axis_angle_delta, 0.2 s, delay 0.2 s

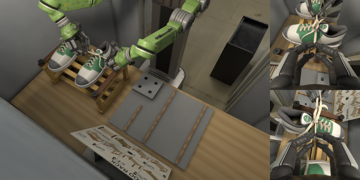R 571 -160 283, 6 57 -82, 96 18 20, 0, tips 19 -6 144, 18 10 144, -18 11 147, -18 -11 147. L 552 -11 275, 12 -73 -67, -99 -16 0, 0, tips 18 3 143, 18 -8 144, -18 -8 147, -18 8 146. Base. Camera 957 436 1024, -39 -30 -87, -55 84 -4

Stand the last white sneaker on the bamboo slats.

right position: 0.1 -0.5 0.0; rotation: -0.97 -0.23 0.06 0.1; thumb: 0.0 0.9 -0.5; index: 0.0 -1.4 -0.7; middle: 0.0 0.0 0.0; ring: 0.0 0.0 0.0
left position: 0.0 0.5 0.0; thumb: 0.0 -0.8 -0.4; index: 0.0 1.2 -0.6; middle: 0.0 0.0 0.0; ring: 0.0 0.0 0.0
base: 0.0 0.0 0.0
